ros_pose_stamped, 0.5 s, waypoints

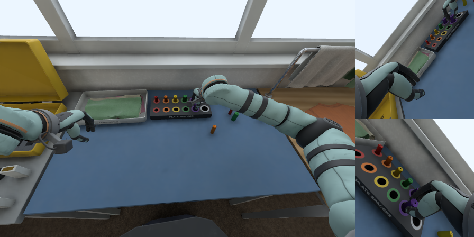R 605 -164 57, 5 0 -100, 100 0 5, 16, tips 13 25 104, 18 54 105, 3 55 105. L 441 207 148, 0 0 -100, -98 17 0, 20, tips 13 -23 105, 18 -55 105, 3 -56 105. Base. Head -8 38. Camera 209 -12 491, 60 -11 -79, -14 -99 4
right_pose: {position: {x: 0.6050, y: -0.1645, z: 0.0571}, orientation: {x: 0.707, y: 0.707, z: 0.017, w: 0.017}}
right_gripper: {position: 0.0165}
right_thumb: {thumb_x: 0.0132, thumb_y: 0.0253, thumb_z: 0.1043}
right_index: {index_x: 0.0176, index_y: 0.0542, index_z: 0.1053}
right_middle: {middle_x: 0.0032, middle_y: 0.0545, middle_z: 0.1048}
left_pose: {position: {x: 0.4409, y: 0.2067, z: 0.1478}, orientation: {x: 0.642, y: -0.766, z: 0.001, w: 0.001}}
left_gripper: {position: 0.0202}
left_thumb: {thumb_x: 0.0129, thumb_y: -0.0229, thumb_z: 0.1045}
left_index: {index_x: 0.0177, index_y: -0.0554, index_z: 0.1051}
left_middle: {middle_x: 0.0034, middle_y: -0.0558, middle_z: 0.1051}
base: {forward: 0.0000, left: 0.0000, turn_left: 0.000}
head: {pan: -0.141, tilt: 0.663}

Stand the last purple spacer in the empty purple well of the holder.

right_pose: {position: {x: 0.6051, y: -0.1638, z: 0.0512}, orientation: {x: 0.707, y: 0.706, z: 0.017, w: 0.017}}
right_gripper: {position: 0.0017}
right_thumb: {thumb_x: 0.0136, thumb_y: 0.0328, thumb_z: 0.1023}
right_index: {index_x: 0.0174, index_y: 0.0487, index_z: 0.1038}
right_middle: {middle_x: 0.0036, middle_y: 0.0515, middle_z: 0.1041}
left_pose: {position: {x: 0.4409, y: 0.2068, z: 0.1479}, orientation: {x: 0.642, y: -0.766, z: 0.001, w: 0.001}}
left_gripper: {position: 0.0204}
left_thumb: {thumb_x: 0.0127, thumb_y: -0.0224, thumb_z: 0.1042}
left_middle: {middle_x: 0.0035, middle_y: -0.0556, middle_z: 0.1054}
base: {forward: -0.0001, left: 0.0001, turn_left: 0.000}
head: {pan: -0.143, tilt: 0.664}
